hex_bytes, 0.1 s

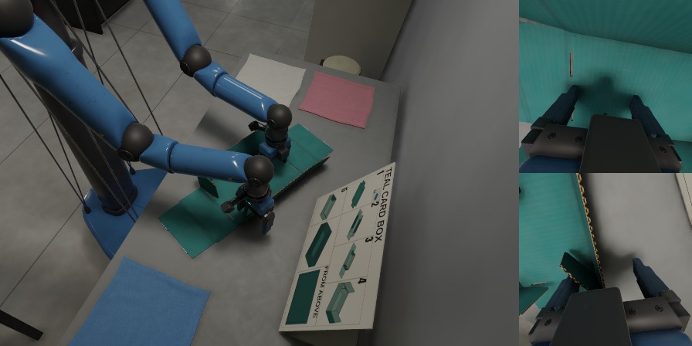R 40 887 501, 0 100 0, 70 0 -72, 94. L 101 919 718, 1 100 -1, -75 0 -66, 93. Base. Camera 934, 5 80 60, 100 -6 0

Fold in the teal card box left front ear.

8318057FD8008008006D4800800800800800800000800800800
